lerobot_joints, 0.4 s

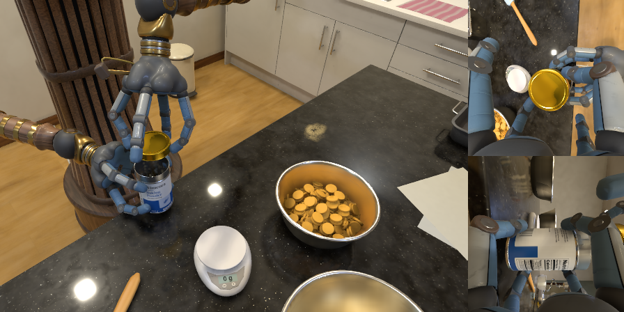R joints 87 40 -120 105 -77 -17 156, 749 -186 76, 94 34 -1, 25 -66 71, 97, tips 0 -60 178, 56 -6 177, -6 57 177, -56 9 177. L joints 15 78 -86 94 -120 69 -55, 753 -174 203, 36 -36 -86, -71 -70 0, 76, tips 0 53 178, 116 0 177, 1 -43 178, -116 0 177. Torso joints 393. Camera 1255 -415 672, -53 51 -68, 66 75 4
{"right_j1.pos": 86.8, "right_j2.pos": 39.7, "right_j3.pos": -120.3, "right_j4.pos": 105.2, "right_j5.pos": -76.6, "right_j6.pos": -17.4, "right_j7.pos": 156.1, "right_grip.pos": 50, "right_thumb_x.pos": 0.0, "right_thumb_y.pos": -59.9, "right_thumb_z.pos": 177.7, "right_index_x.pos": 56.3, "right_index_y.pos": -6.3, "right_index_z.pos": 177.2, "right_middle_x.pos": -6.3, "right_middle_y.pos": 56.5, "right_middle_z.pos": 177.2, "right_ring_x.pos": -56.0, "right_ring_y.pos": 9.0, "right_ring_z.pos": 177.2, "left_j1.pos": 15.3, "left_j2.pos": 77.8, "left_j3.pos": -86.2, "left_j4.pos": 94.4, "left_j5.pos": -119.7, "left_j6.pos": 69.3, "left_j7.pos": -55.0, "left_grip.pos": 39, "left_thumb_x.pos": 0.0, "left_thumb_y.pos": 52.6, "left_thumb_z.pos": 177.6, "left_index_x.pos": 116.3, "left_index_y.pos": 0.0, "left_index_z.pos": 176.7, "left_middle_x.pos": 0.5, "left_middle_y.pos": -43.2, "left_middle_z.pos": 178.4, "left_ring_x.pos": -115.9, "left_ring_y.pos": 0.0, "left_ring_z.pos": 177.3, "t1.pos": 392.6}

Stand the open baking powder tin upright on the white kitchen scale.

{"right_j1.pos": 82.1, "right_j2.pos": 41.7, "right_j3.pos": -117.2, "right_j4.pos": 105.6, "right_j5.pos": -68.3, "right_j6.pos": -19.7, "right_j7.pos": 150.5, "right_grip.pos": 42, "right_thumb_x.pos": -2.0, "right_thumb_y.pos": -32.9, "right_thumb_z.pos": 169.7, "right_index_x.pos": 29.2, "right_index_y.pos": 22.8, "right_index_z.pos": 166.3, "right_middle_x.pos": 19.8, "right_middle_y.pos": 27.5, "right_middle_z.pos": 166.3, "right_ring_x.pos": -19.3, "right_ring_y.pos": -21.9, "right_ring_z.pos": 161.3, "left_j1.pos": 21.8, "left_j2.pos": 78.4, "left_j3.pos": -85.1, "left_j4.pos": 100.7, "left_j5.pos": -120.4, "left_j6.pos": 72.9, "left_j7.pos": -50.6, "left_grip.pos": 31, "left_thumb_x.pos": 0.0, "left_thumb_y.pos": 9.3, "left_thumb_z.pos": 156.1, "left_index_x.pos": 115.9, "left_index_y.pos": 0.0, "left_index_z.pos": 176.8, "left_middle_x.pos": 0.5, "left_middle_y.pos": 14.8, "left_middle_z.pos": 137.4, "left_ring_x.pos": -115.6, "left_ring_y.pos": 0.0, "left_ring_z.pos": 177.4, "t1.pos": 392.7}
